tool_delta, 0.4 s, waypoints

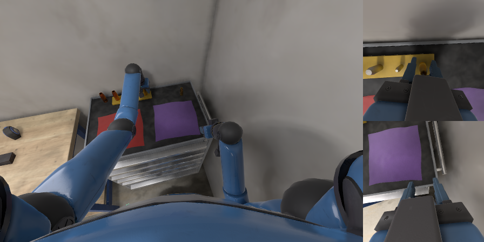R 125 588 339, -14 82 55, 97 0 24, 49. L -235 655 656, 0 94 35, 100 -1 3, 37. Base. Camera 1657, 0 84 54, 100 0 0

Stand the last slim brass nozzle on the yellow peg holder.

R500500500 L501511425499501502500 B500500500
